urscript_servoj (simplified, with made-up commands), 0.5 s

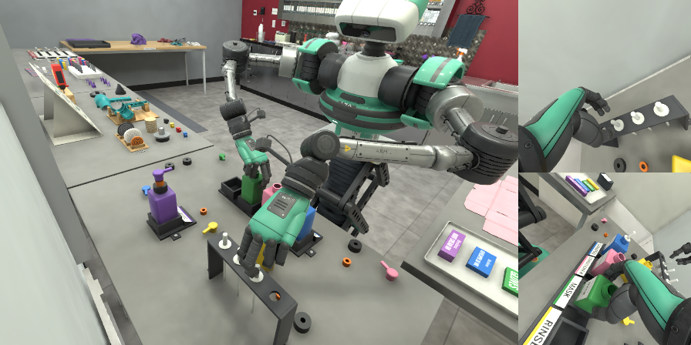R joints 101 50 -110 107 115 -45 -48, 431 -81 115, 1 -2 -100, 0 100 -2, 53, tips 15 12 124, 23 80 125, 6 79 125, -10 43 56, -22 42 51. L joints 87 38 -81 80 49 -66 57, 673 191 190, 9 1 -100, -98 -17 -9, 31, tips 15 -24 124, 24 -70 125, 6 -70 125, -10 -40 66, -21 -39 60. Torso joints 270. Base. Camera 901 392 561, -61 -59 -53, -73 68 8
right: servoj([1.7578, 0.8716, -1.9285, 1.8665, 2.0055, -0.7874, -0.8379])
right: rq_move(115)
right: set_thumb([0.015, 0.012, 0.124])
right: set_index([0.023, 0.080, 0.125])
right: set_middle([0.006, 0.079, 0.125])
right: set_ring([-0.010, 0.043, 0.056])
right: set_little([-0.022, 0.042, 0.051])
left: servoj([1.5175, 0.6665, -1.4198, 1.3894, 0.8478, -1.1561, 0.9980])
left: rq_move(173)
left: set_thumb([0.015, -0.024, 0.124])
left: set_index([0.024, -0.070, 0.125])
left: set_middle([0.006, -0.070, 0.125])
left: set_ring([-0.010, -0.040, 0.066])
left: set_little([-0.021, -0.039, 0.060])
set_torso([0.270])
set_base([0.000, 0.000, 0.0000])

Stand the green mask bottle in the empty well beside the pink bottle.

right: servoj([1.7605, 0.8756, -1.9257, 1.8688, 2.0065, -0.7925, -0.8374])
right: rq_move(104)
right: set_thumb([0.015, 0.010, 0.124])
right: set_index([0.024, 0.082, 0.125])
right: set_middle([0.006, 0.082, 0.125])
right: set_ring([-0.010, 0.042, 0.056])
left: servoj([1.4826, 0.6492, -1.4306, 1.3652, 0.8191, -1.1308, 1.0093])
left: rq_move(214)
left: set_thumb([0.015, -0.032, 0.124])
left: set_index([0.024, -0.061, 0.125])
left: set_middle([0.006, -0.061, 0.125])
